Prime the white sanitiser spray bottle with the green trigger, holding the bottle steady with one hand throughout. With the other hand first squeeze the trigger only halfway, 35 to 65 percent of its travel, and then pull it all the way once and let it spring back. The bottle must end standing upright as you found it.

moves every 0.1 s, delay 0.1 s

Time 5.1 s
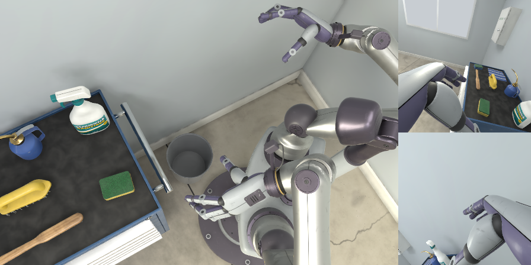C572 R557717388413518454451477584106t516488636i528615637m505616638r482616634 L514718291441568543559500581106t517512636i528385637m505384638r482384634

hold
Lm500501500
Lm500519500r501510502
Lm500542495r504541499
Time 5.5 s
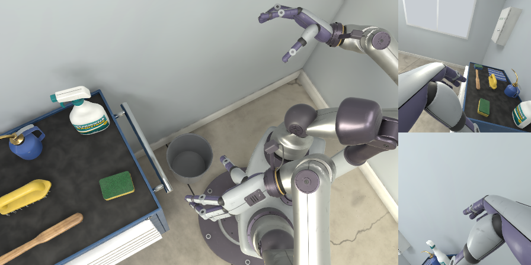C572 R557717388413518454451477584106t516488636i528615637m505616638r482616634 L514718291441568543559500581106t517512636i528385637m506389638r483386634

Lm500564476r506569479
Li500501500m500559461r505568459
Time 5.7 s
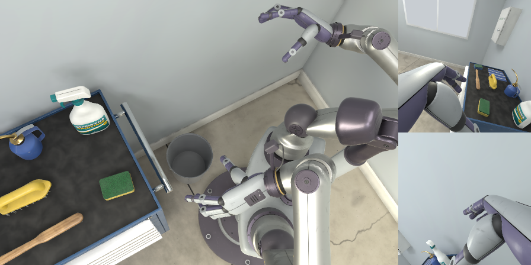C572 R557717388413518454451477584106t516488636i528615637m506616638r482616634 L514718291441568543559500581089t517512636i528385637m505428632r486426632

Lr503541464
Lr501515479
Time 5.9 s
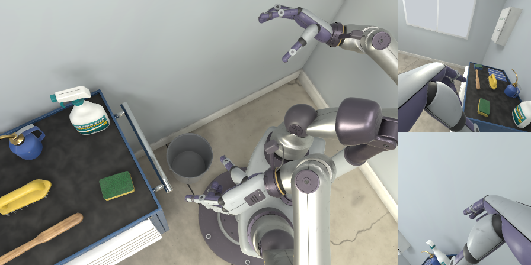C572 R557717388413518454451477584106t516488636i528615637m505616638r482616634 L514718291441568543559500581073t517512636i528386637m506461604r489464601

Lr500505490
Li500501500r500503491
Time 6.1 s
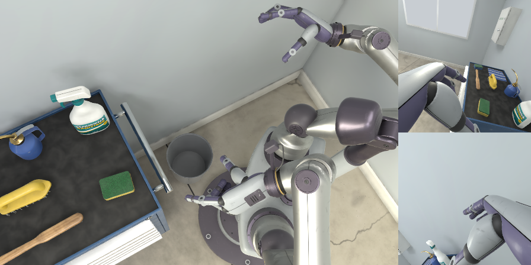C572 R557717388413518454451477584106t516488636i528615637m506616638r482616634 L514718291441568543559500581071t517512636i528386637m505463599r489467595

R493502500499498500500t500506501i499494501m500494500r501494500 L495501503500501500500t500494501i499509501
R481506500497494500500t500510501i499490501m500489500r501489500 L486503507501503501500t500489501i499514501
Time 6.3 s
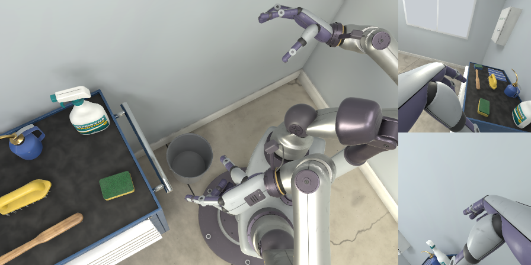C572 R556718388414518453450478584106t516489636i528613638m505615638r483614634 L513719292441568544560500580068t517511636i528389638m506464599r489469589

R469510499495492500500t500513503i499492502m500495500r501493500 L478505510501504501500t500488501i499507501
R463511498494492499500t500502500i500500499r500499500 L474506512501505501500t500495500i500505500
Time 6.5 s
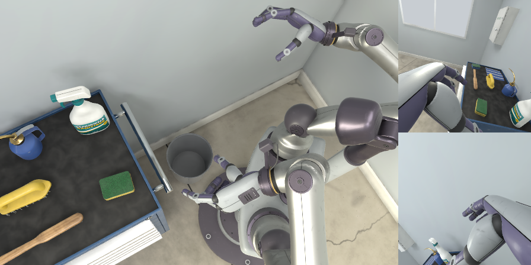C572 R549720388417516447445481581093t517497637i528606639m506608638r483607634 L508720294442567546562499578055t517502637i527398638m505464599r489469588

R457513497494492498500t500501500i500500499m500499500r500498500 L469507515501506501500t500496500i500503500
R453515496494493497500t500514501i500492501m500493500 L465507517501507502500t500495500i500506500m500500499r500501499
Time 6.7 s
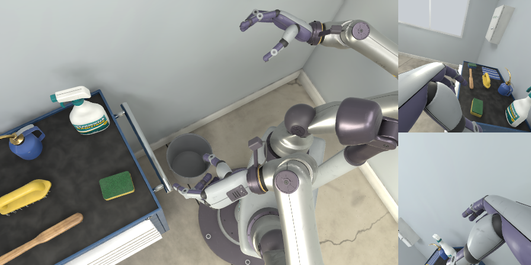C572 R540722386421515441439485578094t517498638i528607638m506609638r483608634 L502721297444567549565499576052t517500637i527399638m505464599r489469588

R451516496495495496500t500499499i500499500m500498500r500498500 L462508518502508502500t501482501i499517500m500502495r500501495
R452516495496497496500t500505500i500496500m500498500r500499500 L462508517502508502500t500496500i500503500m500500499r500500499
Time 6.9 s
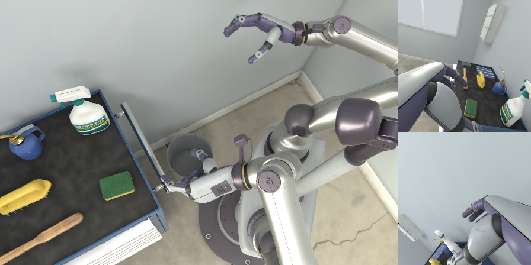C572 R530726385424516437436490576082t517505638i527602639m505604638r483606634 L493723301446566553570499572043t517494637i526405639m505464597r489470587

R451517494496498495500t501516500i499489500m500495500 L462508518502508502500t500504500i501495500m500500501r500499502
R452517493497499495500t500499500i500501500m500499500 L462508518502508502500t499509499
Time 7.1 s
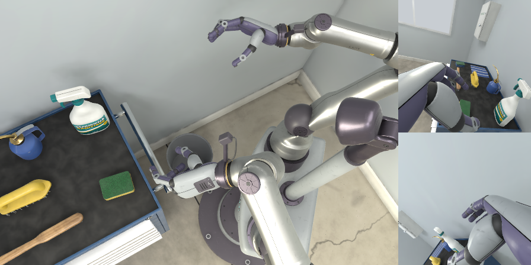C572 R519730383426517435434495575078t517507638i527600639m505604638r483605634 L485725305449564557574499567041t517493637i526405639m505464597r489469587

R452517493498500495500t500491499m500501500 L461508519502508502500
R453517492499501495500 L461508519502507502500
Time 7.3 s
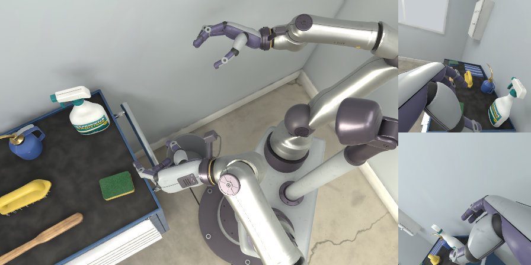C572 R509733381426519435434499575081t517505638i527602639m506603638r483605634 L476726309452563561578499563048t517497637i527401639m506464598r489469588

R453518491500502495500 L461508519502507502500
R453518490500503495500i500501499 L461508519502508502500
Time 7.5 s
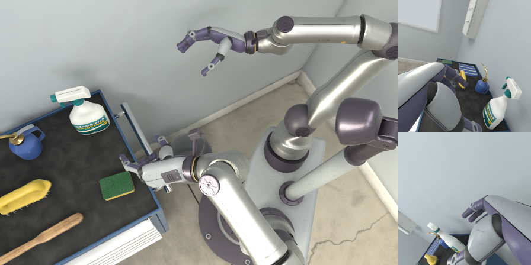C572 R498738379427522436435501576089t517499637i527604639m505604638r483605634 L468728314454562564581500559049t516498637i527401639m505464598r489469589

R453518489500504495500 L461508519502508502500
R455518489501504496500 L461508518502508502500
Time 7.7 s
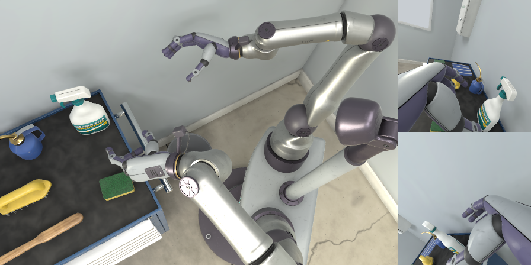C572 R488742376426525438437504577089t517499637i527604638m505604638r483605634 L460730318458561567585500553049t516498637i527401639m505464598r489469589

R455519488502504496500 L461508518502507502500
R455518487503505496500 L462508518502507502500
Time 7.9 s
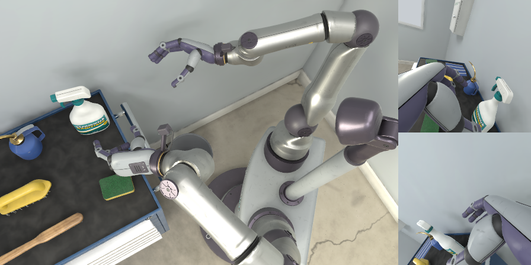C572 R478746373425529441439504579090t517499637i527605638m506604638r483605634 L451732322461559570587500549049t516498637i527401639m505464598r489469589

R456519488503506496500 L464508518502507502500
R459519488503506497500 L466507516502507502500
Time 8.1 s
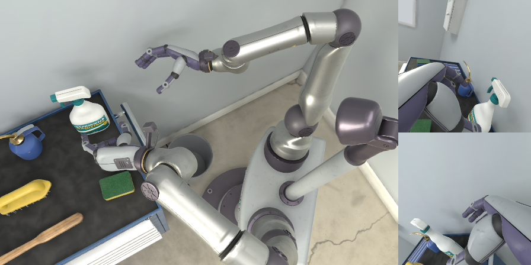C572 R468751371423533445443504582090t517499637i527605638m506604638r483605634 L443734325464558573590500544049t516498637i527401639m505464598r489469589

R462517488503505497500 L469506515502506502500
R465516488503505497500 L472506513502505502500
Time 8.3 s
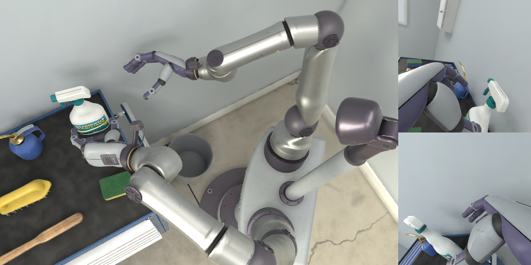C572 R460755368422536449446503584090t517499637i527605638m505604638r483605634 L436735329467557575592501539049t516498637i527401639m506464598r489469589

R471514490503505498500 L476505511502504502500
R475512491503505499500 L478504509501504501500
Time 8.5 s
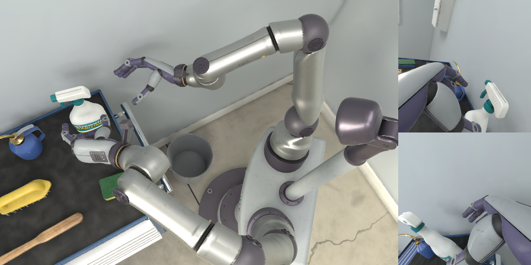C572 R453758366421539452449502586090t517499637i527605638m506604638r483605634 L431736331469556577593502536049t516498637i527401639m505464598r489469589

R479510492502504499500 L482503509501503501500
R483509494502503499500 L486503507501502501500
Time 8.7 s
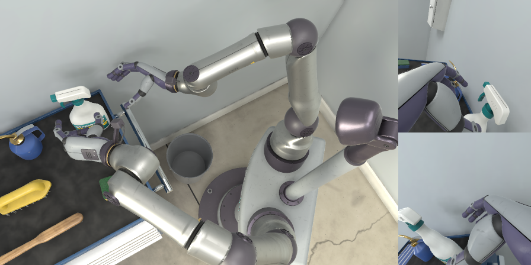C572 R448761364420540456452501588090t517499637i527605638m505604638r483605634 L427737333471555578594502534049t516498637i527401639m505464598r489469589

R490506496501502500500 L491502505501502501500
R496502498
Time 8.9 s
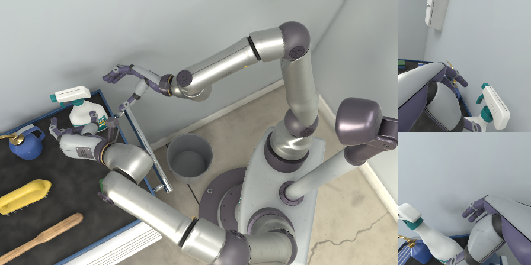C572 R446762363419541457453500588090t517499637i527605638m505604638r483605634 L425737334472555579595502532049t516498637i527401639m505464598r489469589

hold
hold
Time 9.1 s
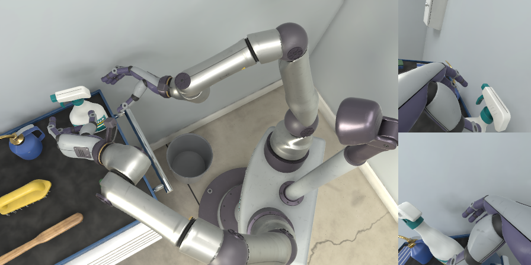C572 R445762363419541458454500589090t517499637i527605638m506604638r483605634 L424738334472554579595502532049t516498637i527401639m505464598r489469589

R498501499t500499500i500498500
R490507495t500503500i499494500m500495500r500495500
R481513490
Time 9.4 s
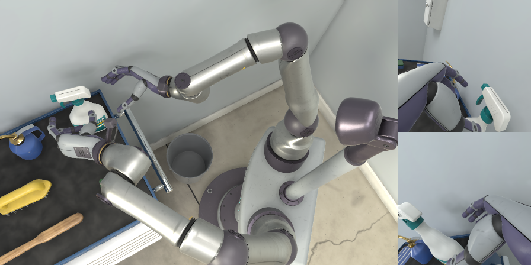C572 R445763362419541458454500589090t517498637i527604638m505604638r483605634 L425738334472554579595502532049t516498637i527401639m505464598r489469589

R474516487m500495500r500495500
R470516485t500503500m500498500
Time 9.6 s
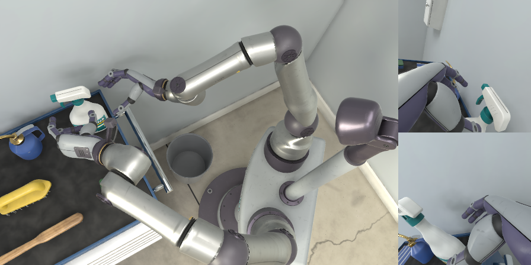C572 R440766360419541457454500589082t517501637i527599638m505600638r484601634 L425738334472554579595502532049t516498637i527401639m506464598r489469589

R471515486t500501500i500498500
R475512488t500509501i500493501m500497500
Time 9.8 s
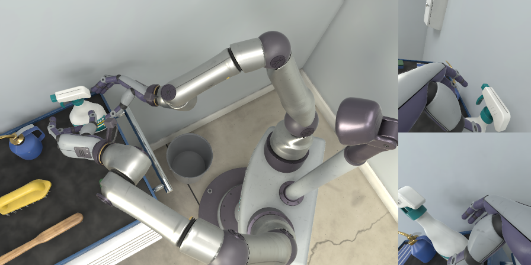C572 R433770356419541457453500589080t517502637i527599638m505599638r484600634 L425738334472554579595502532049t516498637i527401639m505464598r489469589

R480510490t500499500i500499500m500499500
R485508492t500506500i500497500m500498500
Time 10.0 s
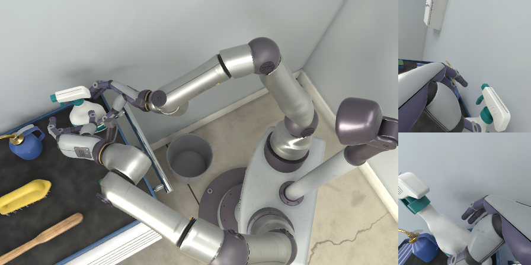C572 R428772354419541457454500589074t517506638i526595638m505598638r484599634 L424738334472554579595502532049t516498637i527401639m506464598r489469589

R492504496t500498499i500504500m500501500
hold
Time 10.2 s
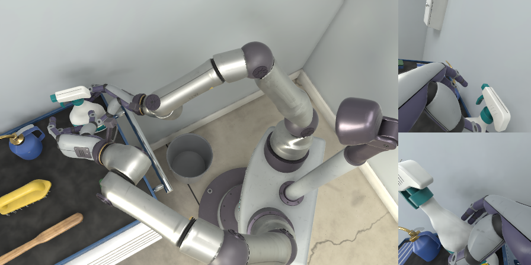C572 R425774352419541458454500589073t517507638i527595638m506597638r484599634 L424738334472554579595502532049t516498637i527401639m505464598r489469589

R500499500
Rm500501500
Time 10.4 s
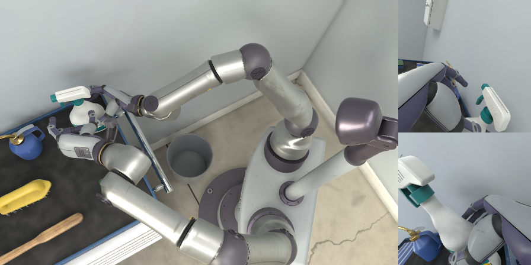C572 R425774352419541458454500589076t517505637i527598638m505598638r484599634 L424738334472554579595502532049t516498637i527401639m506464598r489469589

Rt500503500i500499500m500497500r500497500 L500500501t500496500
Rt500505500i500497500m500495500r500495500 L499503505i500503499
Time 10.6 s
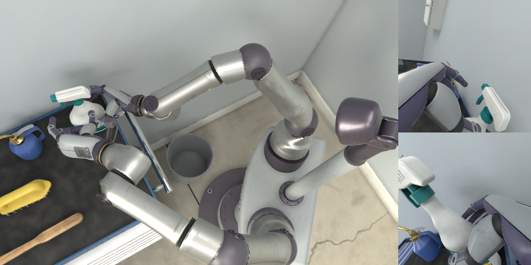C572 R425774352419541458454500589077t517505637i527598638m505598638r484599634 L424738335472554579595502532048t516497637i527401639m505464598r489469589

Rt500505500 L499506509
Rt500505500i500497500m500495500r500495500 L499507512500499500500i500503500
